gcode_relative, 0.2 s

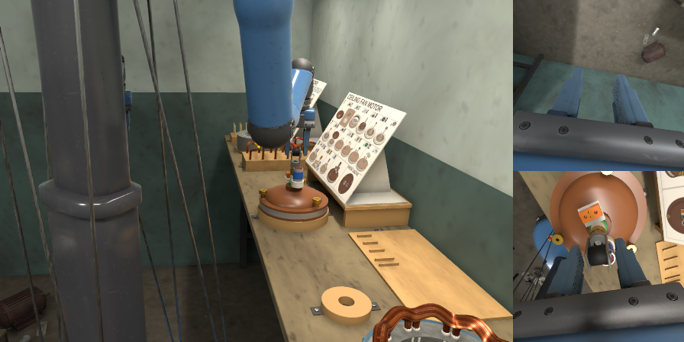R 508 -106 201, 0 0 -100, 49 -87 0, 43. L 349 456 219, 19 18 -97, -67 74 1, 40. Base. Camera -520 -591 515, 81 49 -32, 52 -85 2

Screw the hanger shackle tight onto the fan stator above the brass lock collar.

T1 G91 G1 X0.2 Y0.2 Z-0.6 A0.0 B0.0 C11.9 S43.3
